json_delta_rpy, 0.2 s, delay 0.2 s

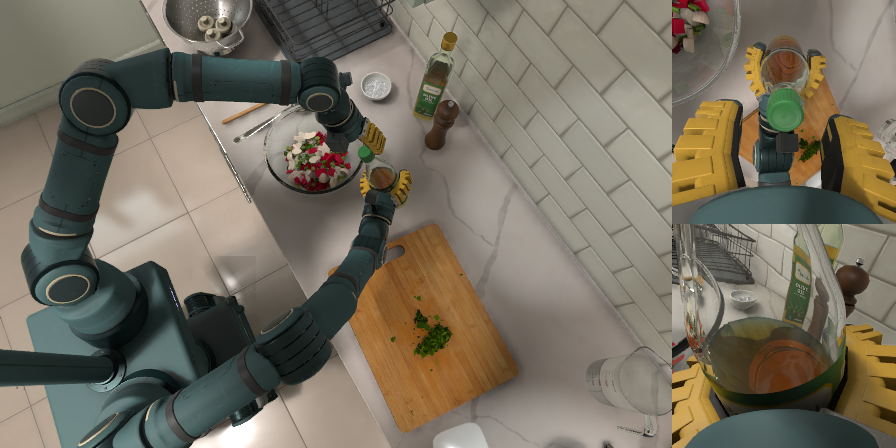R 754 115 123, 66 75 -4, 69 -59 41, 61. L 685 144 275, 33 -25 -91, 68 -61 41, 55. Camera 442 -224 1087, 15 28 -95, 89 -45 1

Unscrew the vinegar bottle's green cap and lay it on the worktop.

{"right": {"grip": 0.59}, "left": {"position": {"x": 1.1, "y": -1.5, "z": -5.6}, "rotation": {"roll": 0.1, "pitch": 0.2, "yaw": 0.0}, "grip": 0.59}}
